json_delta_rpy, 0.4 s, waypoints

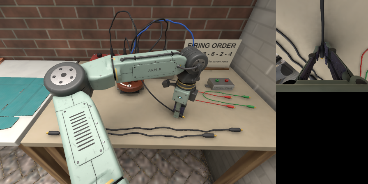R 636 -143 868, 0 0 -100, 87 -49 0, 14. Base. Camera 241 5 1308, 76 4 -64, 6 -100 0

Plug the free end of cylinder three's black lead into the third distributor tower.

{"arm": {"position": {"x": 7.8, "y": 13.5, "z": 28.8}, "rotation": {"roll": -6.3, "pitch": -8.5, "yaw": -0.6}, "grip": 0.06}, "base": {"forward": 0.0, "left": -0.1, "turn_left": 0.0}}
